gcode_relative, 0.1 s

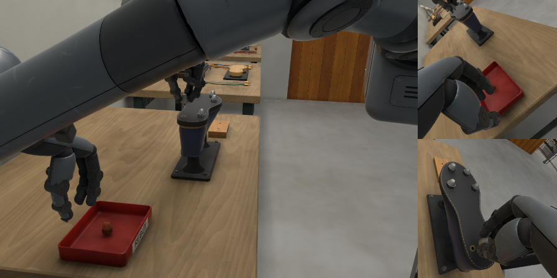R 525 45 210, -1 1 -100, -53 -85 0, 10, tips 17 35 124, 25 61 125, 6 62 124, -14 42 57. L 511 451 136, 0 0 -100, -9 100 0, 30, tips 17 -24 123, 26 -70 125, 6 -70 125, -13 -40 67. Base. Camera 164 837 416, 33 -88 -34, -93 -36 2

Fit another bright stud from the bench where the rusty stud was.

T1 G91 G1 X0.7 Y0.4 Z-5.8 A0.0 B0.0 C0.0 S0.3
T2 G91 G1 X0.0 Y0.0 Z0.0 A0.0 B0.0 C0.0 S30.3
